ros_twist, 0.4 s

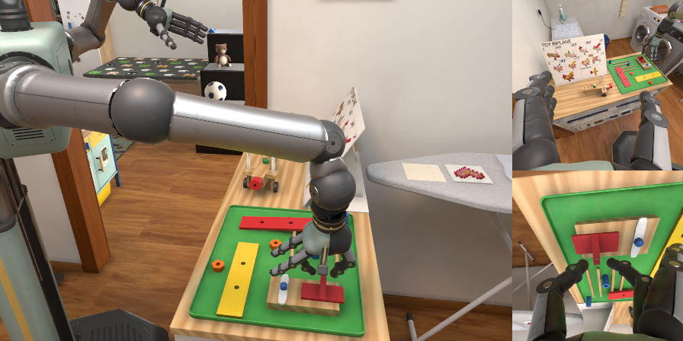R 605 -525 91, 10 19 -98, -89 45 0, 27, tips 0 -23 145, 23 99 132, 0 22 146, -23 103 129. L 468 183 447, 63 -61 -48, -72 -69 -6, 126, tips 0 76 145, 23 -74 147, 0 -74 147, -23 -74 147. Base. Camera 289 -1082 659, 26 84 -47, 95 -30 -1

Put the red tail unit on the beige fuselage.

right_twist: {linear: {x: 0.003, y: 0.006, z: -0.079}, angular: {x: -0.05, y: 0.02, z: 0.00}}
right_gripper: {position: 0.018}
right_thumb: {thumb_x: 0.000, thumb_y: 0.012, thumb_z: -0.001}
right_index: {index_x: 0.000, index_y: 0.000, index_z: 0.000}
right_middle: {middle_x: 0.000, middle_y: -0.011, middle_z: 0.000}
right_ring: {ring_x: 0.000, ring_y: 0.000, ring_z: 0.000}
left_twist: {linear: {x: 0.001, y: 0.000, z: 0.000}, angular: {x: 0.00, y: 0.00, z: 0.00}}
left_gripper: {position: 0.126}
left_thumb: {thumb_x: 0.000, thumb_y: 0.000, thumb_z: 0.000}
left_index: {index_x: 0.000, index_y: 0.000, index_z: 0.000}
left_middle: {middle_x: 0.000, middle_y: 0.000, middle_z: 0.000}
left_ring: {ring_x: 0.000, ring_y: 0.000, ring_z: 0.000}
cmd_vel: {linear: {x: 0.000, y: 0.000}, angular: {z: 0.000}}
